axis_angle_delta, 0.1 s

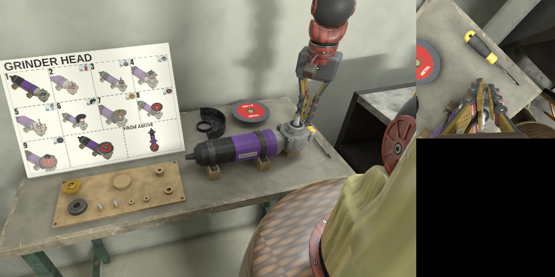R 446 -225 902, 0 0 -100, -80 -60 0, 7. Camera -31 256 1345, 71 -29 -64, -39 -92 -2

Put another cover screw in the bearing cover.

position: 0.0 0.0 -0.6; gripper: 0.0
